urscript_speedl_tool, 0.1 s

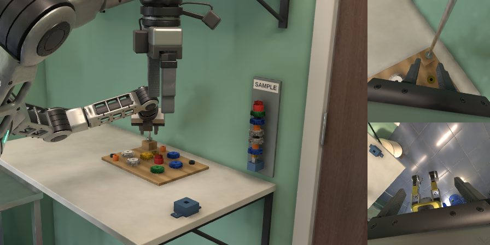R -36 175 781, 0 100 0, 24 0 -97, 110. L -109 470 1562, -1 71 71, 100 -1 3, 37. Base. Camera 1402, 1 27 96, 100 -3 0

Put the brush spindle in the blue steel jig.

speedl(in_tool([0.000, 0.000, 0.000, 0.00, 0.00, 0.00]), a=5) # right
rq_move(0) # right
speedl(in_tool([0.047, -0.002, 0.081, 0.00, 0.00, 0.00]), a=5) # left
rq_move(192) # left
set_base([0.000, 0.000, 0.00])
